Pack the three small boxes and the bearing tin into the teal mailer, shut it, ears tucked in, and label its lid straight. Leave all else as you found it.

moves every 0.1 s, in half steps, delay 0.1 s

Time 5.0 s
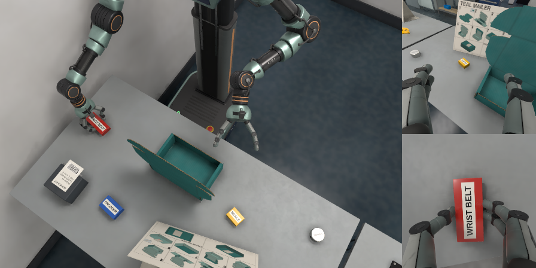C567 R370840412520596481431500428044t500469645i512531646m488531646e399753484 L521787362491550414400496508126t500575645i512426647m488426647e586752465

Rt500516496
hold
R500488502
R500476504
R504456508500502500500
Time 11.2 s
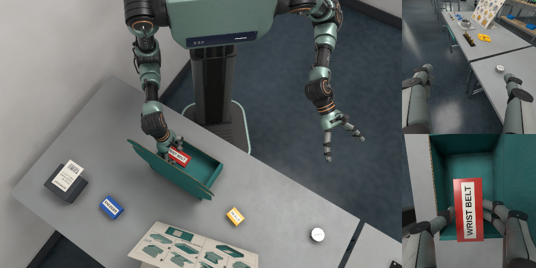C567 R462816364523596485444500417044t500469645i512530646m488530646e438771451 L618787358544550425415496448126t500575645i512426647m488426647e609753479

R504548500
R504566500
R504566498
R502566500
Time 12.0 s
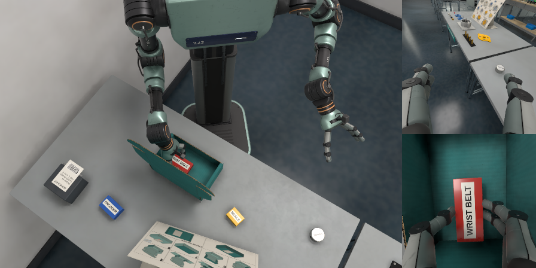C567 R463838363523596484444500417044t500469645i512530646m488530646e441772451 L618787358544550425415496448126t500575645i512426647m488426647e609753479

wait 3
R500500502t500508498i500493499m500493499
Rt500501500i500499500m500499500
Rt500499500i500501500m500501500
Rt500498500i500503500m500503500
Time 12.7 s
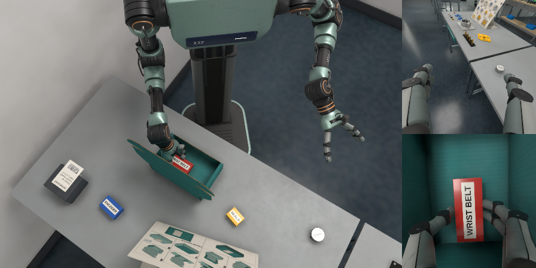C567 R463839363523596484444500417047t500467645i512532647m488532647e442772451 L618787358544550425415496448126t500575645i512426647m488426647e609753479

Rt500497500i500504500m500504500
Rt500494500i500505500m500505500
Rt500495500
hold
hold
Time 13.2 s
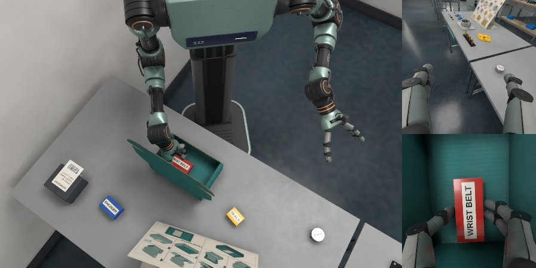C567 R463839363523596484444500417057t500462645i512536647m488536647e442772451 L618787358544550425415496448126t500575645i512426647m488426647e609753479

hold
R498488500
R498472500
R498452502
R498436506500500502500
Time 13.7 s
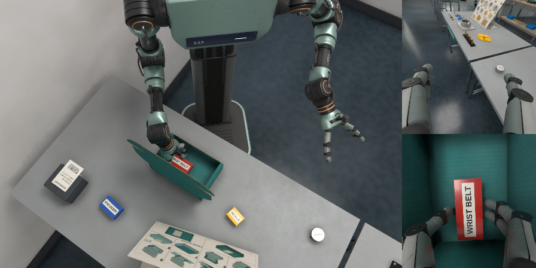C567 R463837363523596484444500417058t500461645i512537647m488537647e441772451 L618787358544550425415496448126t500575645i512426647m488426647e609753479

R493422518498500504500
R484410543492500506500
R469418572485500511500
R457440594479502515500
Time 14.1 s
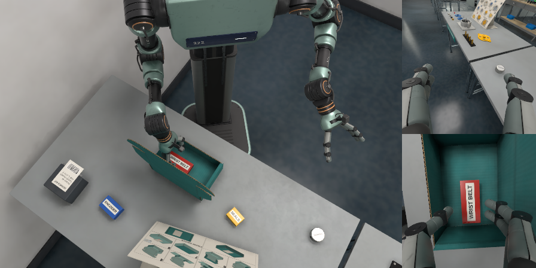C567 R462822367520596482444496417058t500461645i512537647m488537647e440770457 L618787357544550425415496448126t500575645i512426647m488426647e609753479

R441470601477502517500
R421494594473500519500
R407516567473500519500
R403534527477498515500
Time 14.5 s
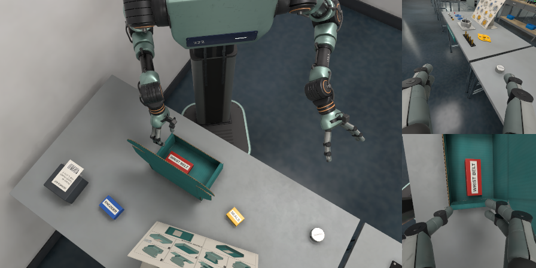C567 R450814386509594466445476420059t500461645i512537647m488537647e426755482 L618787358544550425415496448126t500575645i512426647m488426647e609753479

R398550493481498511500
R396556467484498507500
R399552451486498505500
R399544441490498500500
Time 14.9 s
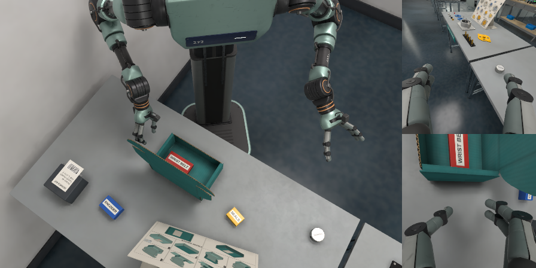C567 R429822386502588453449461424059t500461645i512537647m488537647e398739480 L617787358544550425415496448126t500575645i512426647m488426647e609753479

R403534437494500496500
R400520427498500492500
R406506419501500488500
R419492410505502486500
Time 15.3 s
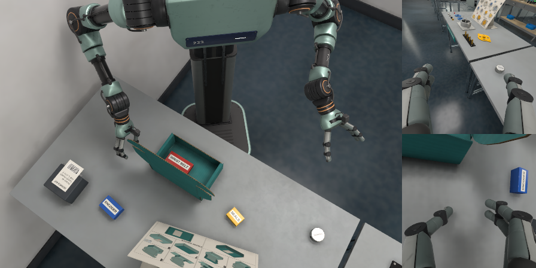C567 R409830373505586449448458425059t500461645i512537647m488537647e384734464 L617787358544550425415496448126t500575645i512426647m488426647e609753479

R435482405509504484500
R453474402515506483500
R467466394519508483500
R483466395521508483500
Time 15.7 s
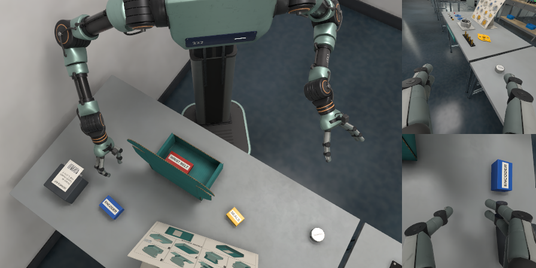C567 R395827353513588454442469424059t500461645i512537647m488537647e379734447 L617787358544550425415496448126t500575645i512426647m488426647e609753479

R491468398521510485500
R495470404521510487500
R497474406521510489500
R500484418519508489500
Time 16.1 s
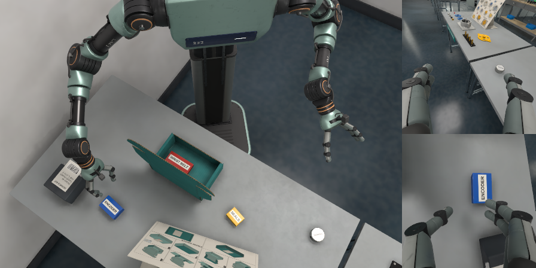C567 R392821332521592467435488425059t500461645i512537647m488537647e388747428 L617787358544550425415496448126t500575645i512426647m488426647e609753479

R501502446514504493500
R501512472508502498500
hold
R500500502
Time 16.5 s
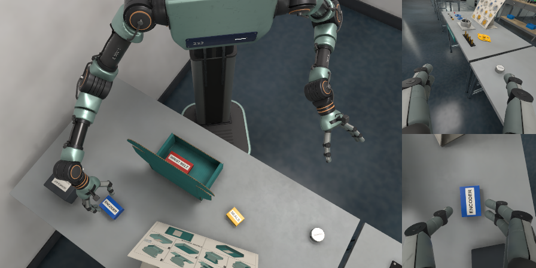C567 R392821320526594477432500426059t500461645i512537647m488537647e398750409 L617787357544550425415496448126t500575645i512426647m488426647e609753479

hold
hold
hold
hold
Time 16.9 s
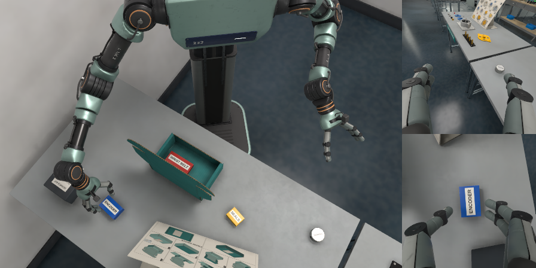C567 R392821320525594477432500427059t500461645i512537647m488537647e398751408 L617787358544550425415496448126t500575645i512426647m488426647e609752479

R502498500
R502498502
hold
hold
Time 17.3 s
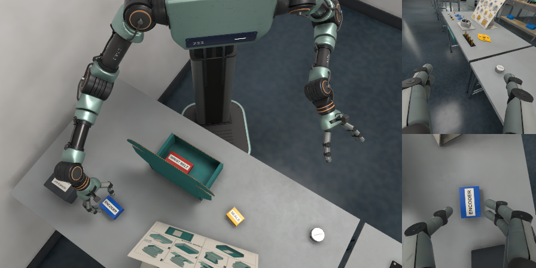C567 R392822319525594477432500427059t500461645i512537647m488537647e399751408 L617787357544550425415496448126t500575645i512426647m488426647e609753479

hold
R504524498t500493500i500508500m500508500
R506550496500498500500t500487500i500513500m500513500
R510564494m500512500
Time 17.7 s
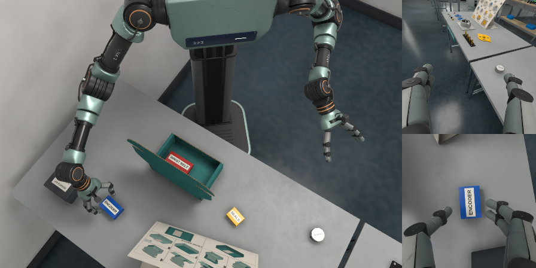C567 R393825319525594477432500427066t500458645i512541647m488541647e400751407 L617787358544550425415496448126t500575645i512426647m488426647e609753479

R508564492498498500500t500493500
R508554494
R504538498
R502518500i500501500
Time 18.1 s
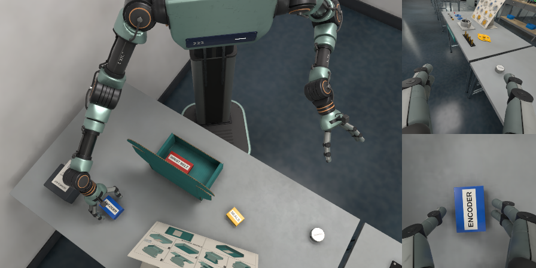C567 R394837317526594477433500426084t500449645i512550647m488550647e406752400 L617787357544550425415496448126t500575645i512426647m488426647e609753479

R502504502
hold
hold
hold
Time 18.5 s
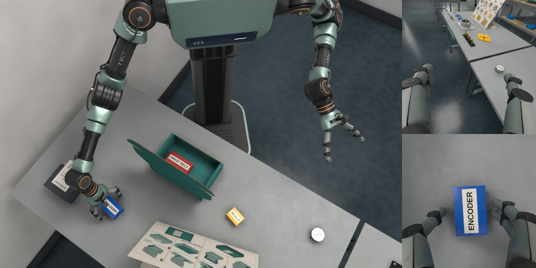C567 R395839317525594477433500426085t500449645i512550647m488550647e408752398 L617787358544550425415496448126t500575645i512426647m488426647e609752479

hold
Rt500509500i500492500m500492500
R500500502t500512500i500488500m500488500
Rt500511500i500488500m500488500
Ri500488500m500488500
Rt500505500i500488500m500488500
